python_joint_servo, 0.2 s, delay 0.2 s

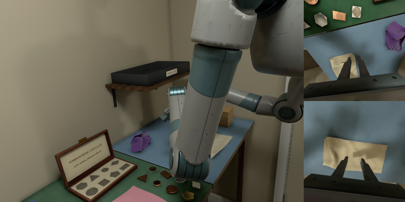R joints 15 3 -23 92 9 -104 2, 522 -120 56, 0 1 -100, 38 -93 0, 51. L joints 8 8 -28 108 15 -91 142, 513 65 101, 26 -22 -94, 92 36 17, 25. Torso joints 935. Base. Camera -258 605 589, 85 -44 -30, -48 -87 -8
right.servo_j([0.265, 0.059, -0.402, 1.598, 0.163, -1.811, 0.030])
right.gripper.move(0.051)
left.servo_j([0.145, 0.145, -0.487, 1.888, 0.260, -1.592, 2.480])
left.gripper.move(0.025)
torso.move(0.935)
base.move(0.000, 0.000, 0.000)

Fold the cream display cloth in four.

right.servo_j([0.258, 0.057, -0.407, 1.522, 0.157, -1.730, 0.021])
